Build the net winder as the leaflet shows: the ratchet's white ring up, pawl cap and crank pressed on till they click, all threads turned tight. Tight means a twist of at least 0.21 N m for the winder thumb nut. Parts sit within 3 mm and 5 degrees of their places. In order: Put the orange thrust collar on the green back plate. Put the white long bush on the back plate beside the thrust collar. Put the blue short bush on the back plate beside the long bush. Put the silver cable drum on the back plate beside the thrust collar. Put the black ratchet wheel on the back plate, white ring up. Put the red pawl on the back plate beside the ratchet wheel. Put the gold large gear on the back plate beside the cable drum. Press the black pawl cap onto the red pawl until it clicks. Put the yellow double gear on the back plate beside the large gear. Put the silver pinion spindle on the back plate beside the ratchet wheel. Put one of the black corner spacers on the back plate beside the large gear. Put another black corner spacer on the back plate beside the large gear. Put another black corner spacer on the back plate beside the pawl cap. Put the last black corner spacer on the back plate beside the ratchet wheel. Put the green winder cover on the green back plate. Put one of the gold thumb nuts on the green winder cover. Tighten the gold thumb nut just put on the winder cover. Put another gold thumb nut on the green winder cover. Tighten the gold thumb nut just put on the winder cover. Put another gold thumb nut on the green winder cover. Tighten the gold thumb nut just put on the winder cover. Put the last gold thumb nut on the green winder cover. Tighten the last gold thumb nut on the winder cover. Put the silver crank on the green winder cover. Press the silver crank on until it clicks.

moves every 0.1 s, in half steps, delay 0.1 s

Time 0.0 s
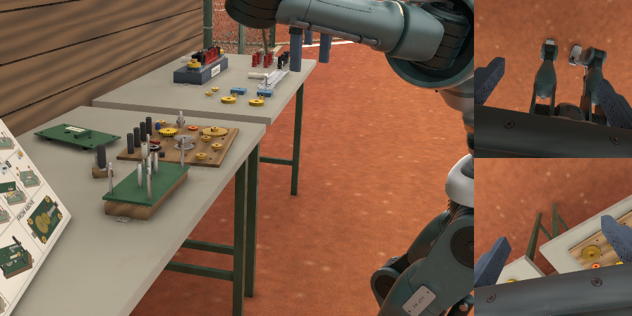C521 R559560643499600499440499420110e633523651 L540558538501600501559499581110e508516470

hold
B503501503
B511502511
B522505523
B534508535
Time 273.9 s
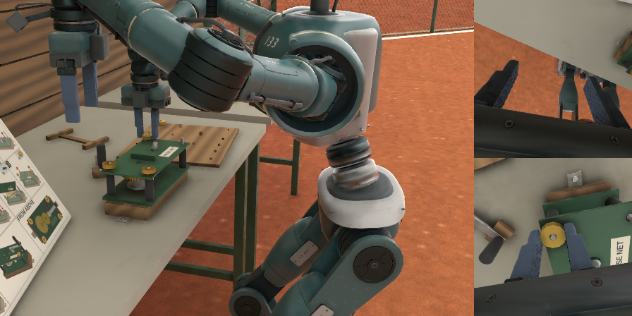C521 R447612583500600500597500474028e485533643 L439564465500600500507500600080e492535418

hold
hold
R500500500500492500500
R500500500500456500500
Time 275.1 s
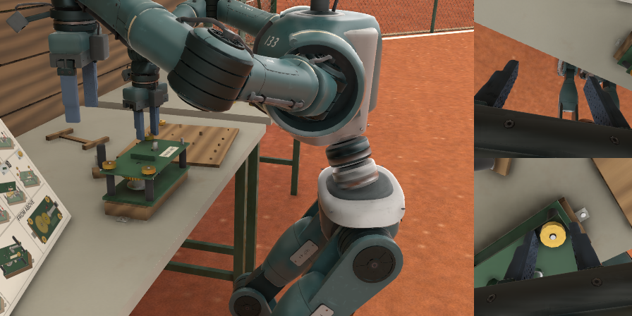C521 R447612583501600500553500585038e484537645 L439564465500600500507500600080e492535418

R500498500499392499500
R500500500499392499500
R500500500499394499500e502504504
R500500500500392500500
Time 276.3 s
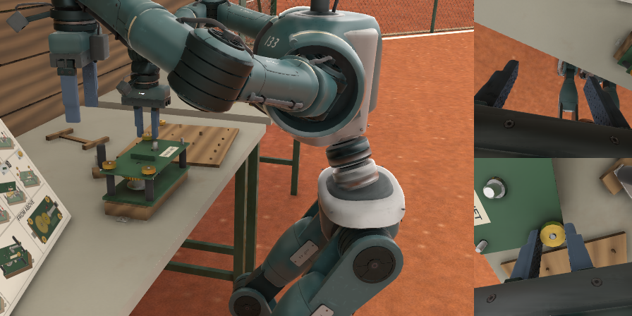C521 R447612583500600500403500526028e485540646 L439564465500600500507500600080e492535418

R500500500500582500500
R500500500501604501500
R500500500501606501500e500490497
R500500500501606501500
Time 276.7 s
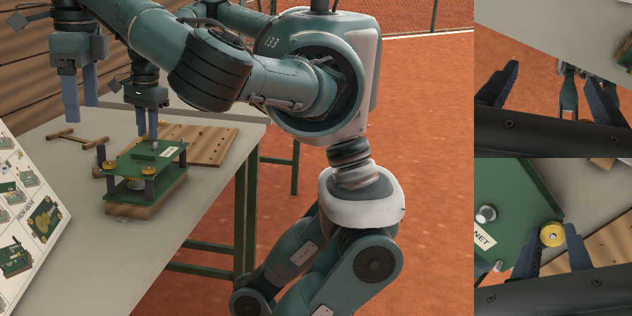C521 R447612583500600500427500568028e485540646 L439564465500600500507500600080e492535418

R500500500501604501500
R500500500501608501500e498488493
R500500500501606501500
R500500500501606501500
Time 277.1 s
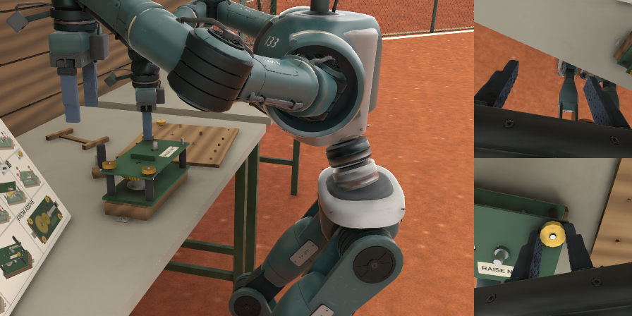C521 R447612583501600499495501600028e485538645 L439564465500600500507500600080e492535418

R500500500503606500500
R500500500503606500500
R500500500501600501500e500486494
R499500501500566500500
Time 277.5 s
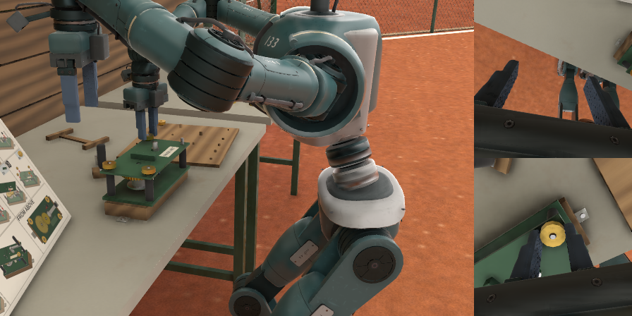C521 R447612583500600500566500575029e484536644 L439564465500600500507500600080e492535418

R500498500500528500500
hold
hold
R500498500500500500510
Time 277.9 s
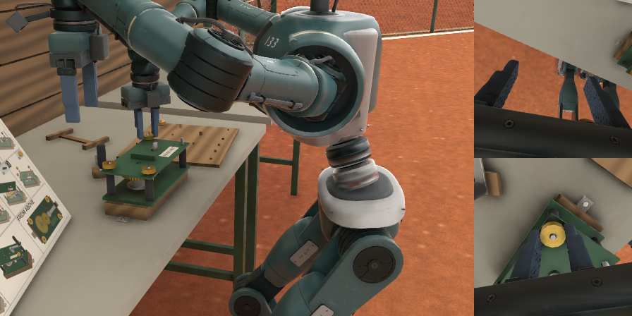C521 R447612583500600500585500553028e485535644 L439564465500600500507500600080e492535418

R500498500500500500507
hold
hold
R501498501500498500500
R500484506500492500500
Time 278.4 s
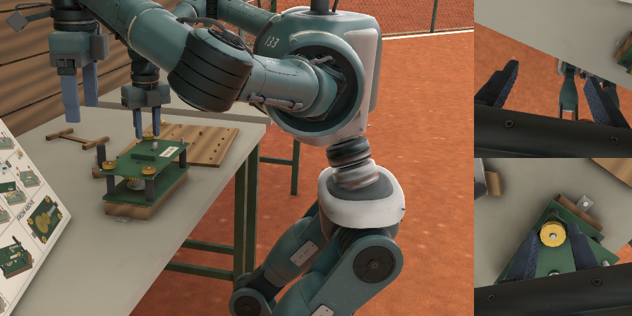C521 R447612583500600500585500553035e485535644 L439564465500600500507500600080e492535418

R499470516500482500507
R496468545500456500500
R496478578499428499500
R496488602499412499500
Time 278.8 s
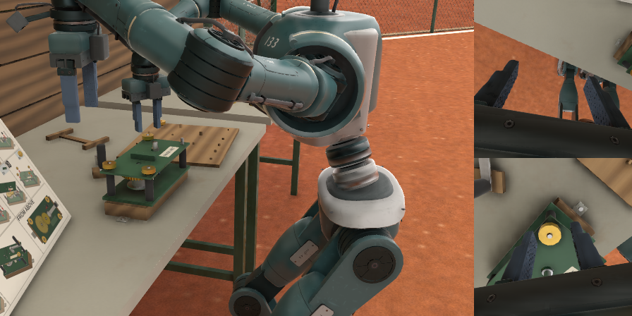C521 R447607587500600500575500566042e488534647 L439564465500600500507500600080e492535418

R494496609500406500500
R494498609501404499500e560518550
R494500609501404499500e557518542
R493500611500404500500e552520535
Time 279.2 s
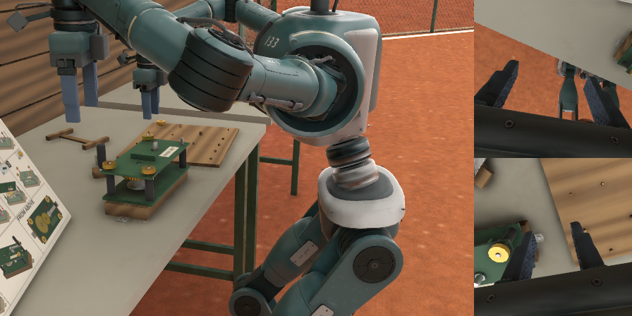C521 R446605609500600500519500598042e501538659 L439564465500600500507500600080e492535418

R494502609500404500500e549518529
R494500609501402499500
R494498609501404499500
R494498609500404500500
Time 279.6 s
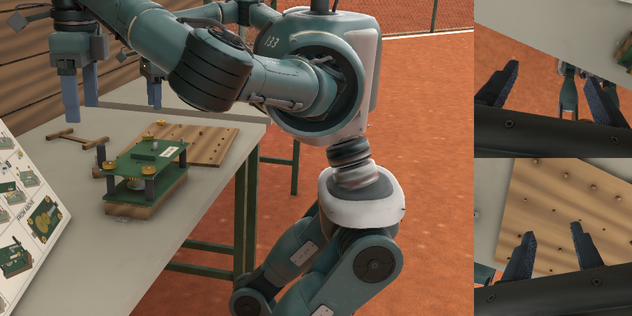C521 R445605633500600500451500587042e512542666 L439564465500600500507500600080e492535418

R494500609499402499500
R494500606499404499500
R493502608500404500500
R493508608500404500500e504502501
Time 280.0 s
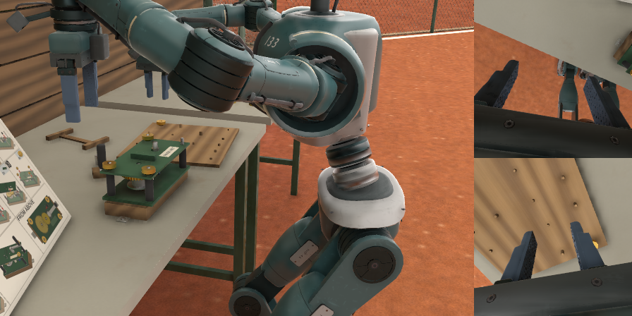C521 R444605656500600499407500535042e518546669 L439564465500600500507500600080e492535418

R496518605500404500500e496500499
R495540594500402500500
R496564578500402500500
R497580554500408500500
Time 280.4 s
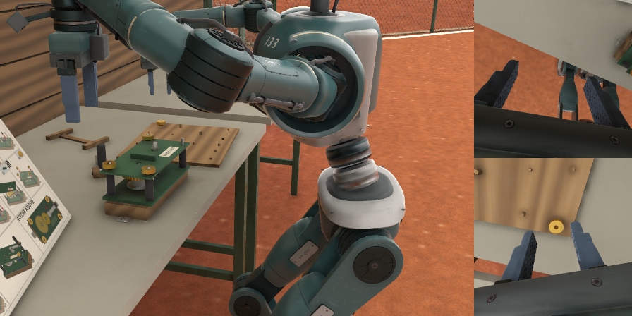C521 R444610678500600499406500467042e518547669 L439564465500600500507500600080e492535418

R497584530501418501500
R499570516501436501500
R499546504500458500500
R500524500500478500500
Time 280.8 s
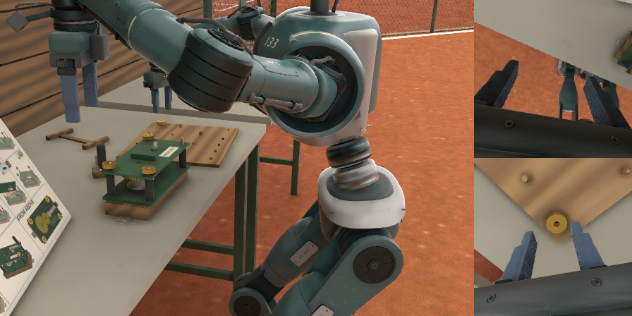C521 R444626687500600500439500420042e514553668 L439564465500600500507500600080e492535418

hold
hold
R500500500500500500500
hold
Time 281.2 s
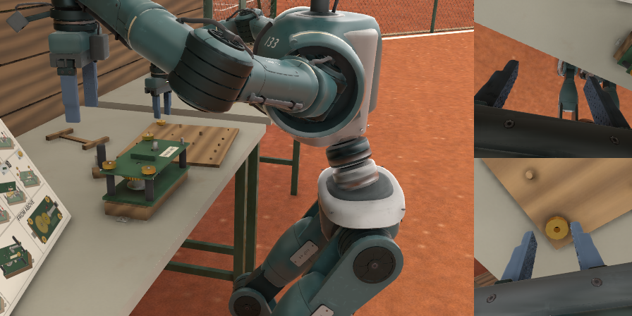C521 R443629687500600500448500415042e513554667 L439564465500600500507500600080e492535418

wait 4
R500502500
hold
hold
hold
R496504499500496500500
R494508497501494499500
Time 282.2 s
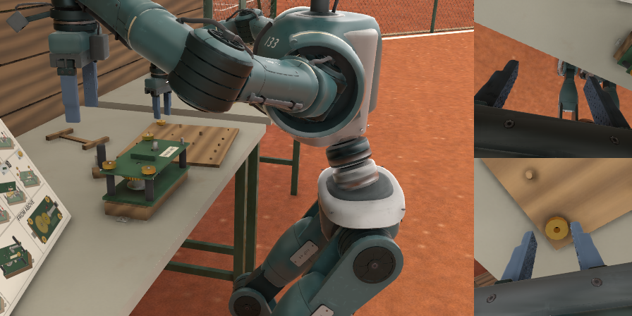C521 R443629687500600500448500415042e513554667 L439564465500600500507500600080e492535418

R494514497501494499500
R496520499500494500500
R497524497
R499522499
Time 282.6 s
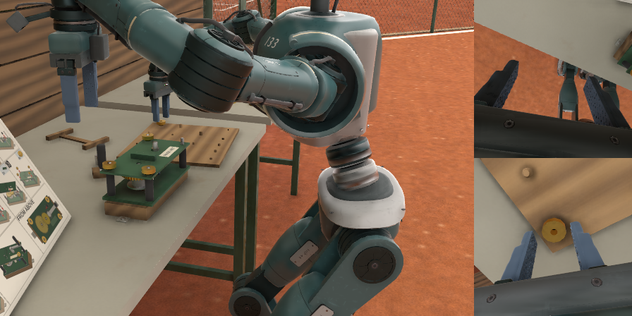C521 R442632686500600500452501413042e511555667 L439564465500600500507500600080e492535418

R500512500
hold
hold
R500500500500500500477
hold
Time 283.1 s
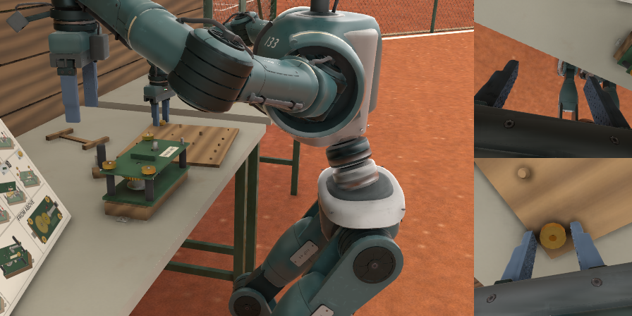C521 R442635686500600500452500412042e510556666 L439564465500600500507500600080e492535418

hold
hold
hold
hold
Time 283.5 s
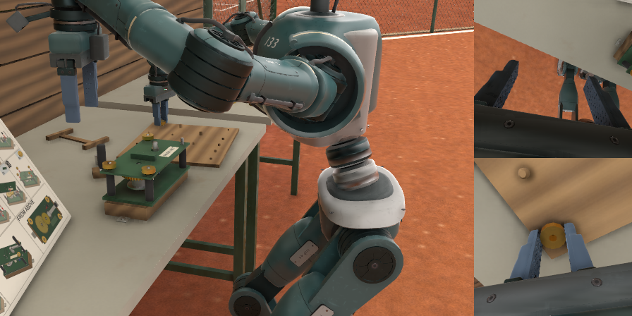C521 R442635686500600500452500412028e510556666 L439564465500600500507500600080e492535418

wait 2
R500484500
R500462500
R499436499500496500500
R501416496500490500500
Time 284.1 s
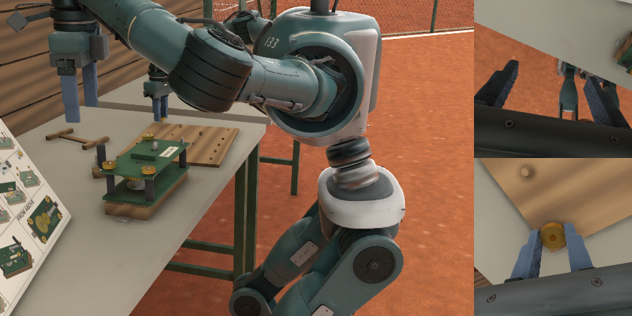C521 R442630686500600500452500412028e511555667 L439564465500600500507500600080e492535418

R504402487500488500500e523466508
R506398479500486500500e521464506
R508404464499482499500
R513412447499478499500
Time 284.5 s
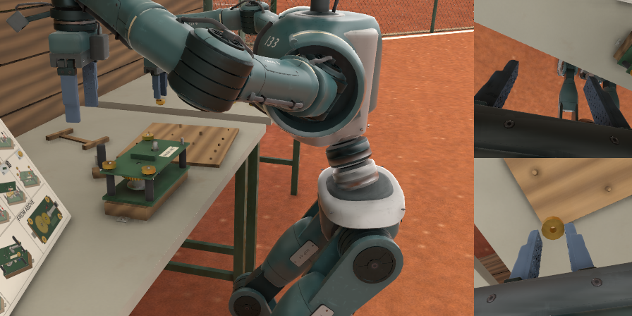C521 R443609683500600500461500408029e516548668 L439564465500600500507500600080e492535418

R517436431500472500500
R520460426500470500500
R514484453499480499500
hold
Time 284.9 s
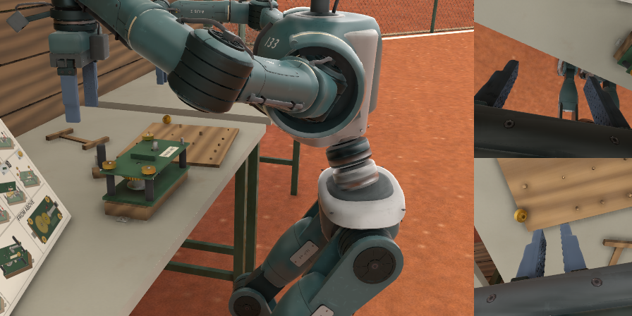C521 R446597669500600501480500402019e521546670 L439564465500600500507500600080e492535418

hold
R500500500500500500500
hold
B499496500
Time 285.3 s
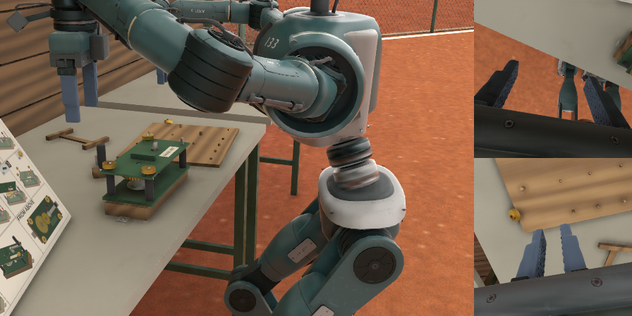C521 R447597668500600500481500402019e522546670 L439564465500600500507500600080e492535418

B498490500
B496482500
B494475500
B493470500
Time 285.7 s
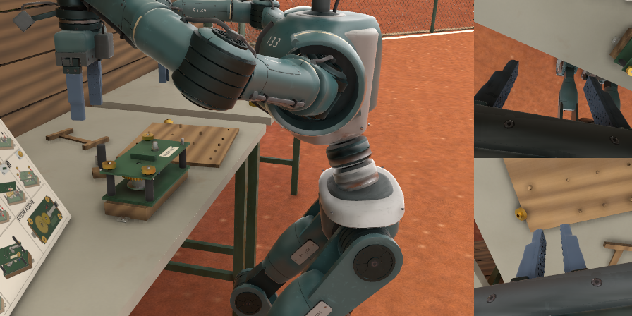C521 R448597673500600500481500402019e523546673 L440564470500600500507500600080e493535422

B493467500
B493468500
B493469500
B494474500
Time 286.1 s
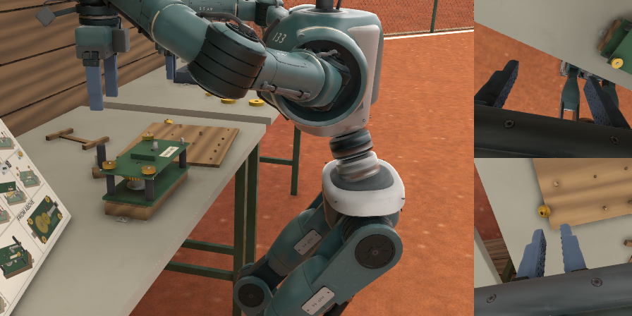C521 R452597687500600500481500402019e527546687 L445564484500600500507500600080e497535435

B496480500
B498487500
hold
hold
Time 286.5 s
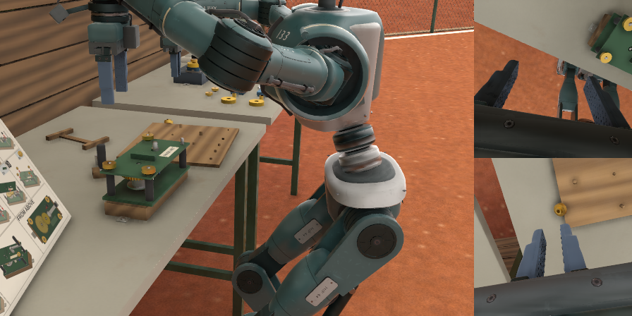C521 R454597694500600500481500402019e530546695 L447564492500600500507500600080e500535444

hold
hold
hold
R499506501499506499523
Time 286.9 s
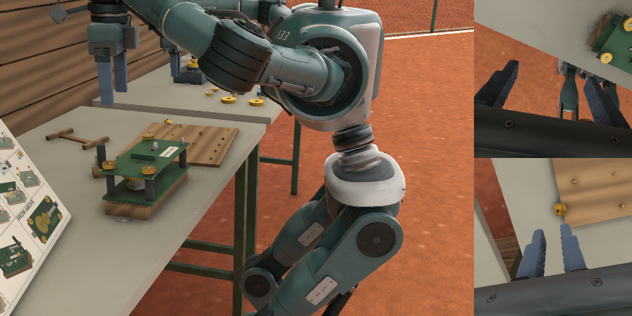C521 R454597694500600500481500402019e530546695 L447564491500600500507500600080e500535444

R499512501494514497500
R499518501491524495500
R499524501488530492500
R497526503487534493500
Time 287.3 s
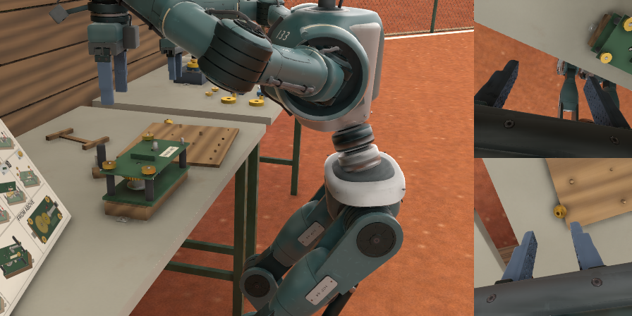C521 R454600694502600495469496405042e528546695 L447564491500600500507500600080e500535444

R497526503487534493500
R497526503487534493500
R496526502487532493500
R496526502487532493500
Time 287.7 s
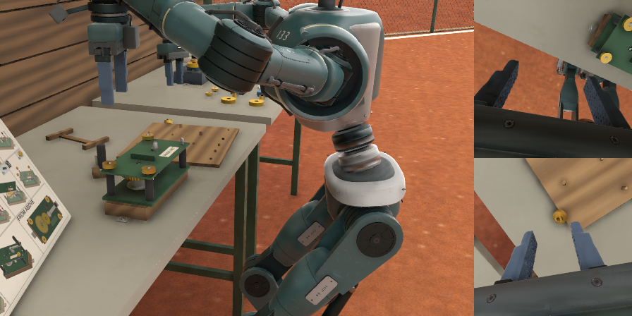C521 R453606695505599484446489417042e526547695 L447564491500600500507500600080e500535444

R496524502488534492500
R497524503488534492500
R494526503487532493500
R494526503487532493500
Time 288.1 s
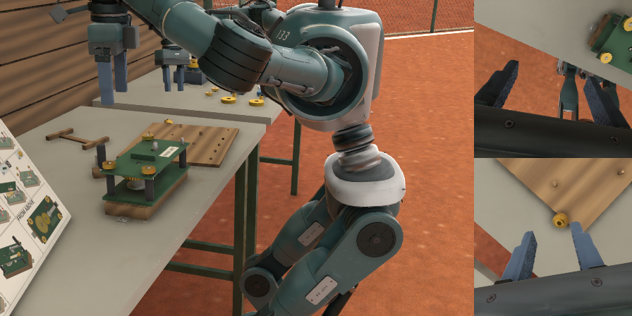C521 R453611696505596474426486434042e523549694 L447564491500600500507500600080e500535444

R494524503487532493500
R496524502487534493500
R494526503487534493500
R494526503487532493500
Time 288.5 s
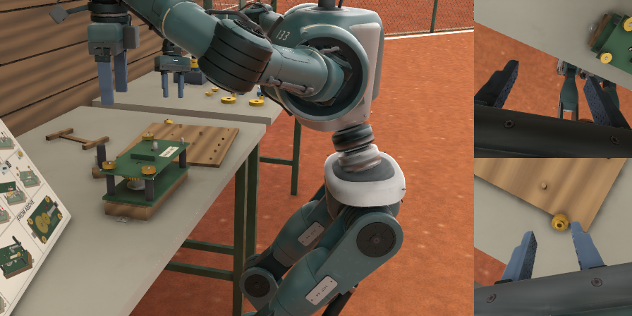C521 R451616696502593463412484455042e521552693 L447564491500600500507500600080e500535444

R494524503488532492500
R494524503488534492500e490508496 Le500500500
R494524503487534493500
R493524505487534493500
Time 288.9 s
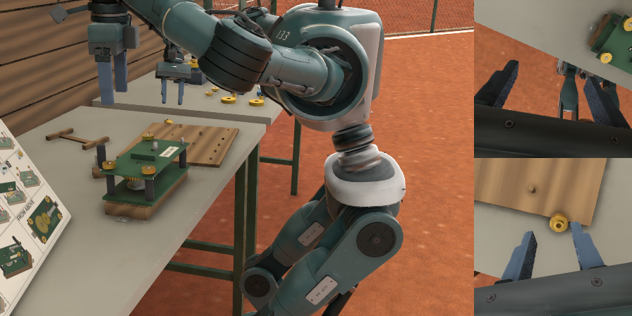C521 R450622697497589455403486479042e519555692 L447564491500600500507500600080e500535444

R493524505487532493500
R494520503490526493500
R496514502493518496500
R497508500497510497500
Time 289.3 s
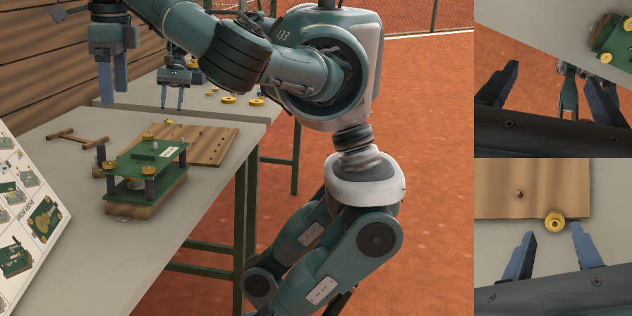C521 R449626698491585448401490501042e518558692 L447564491500600500507500600080e500535444

hold
hold
hold
R500512494
R498522487
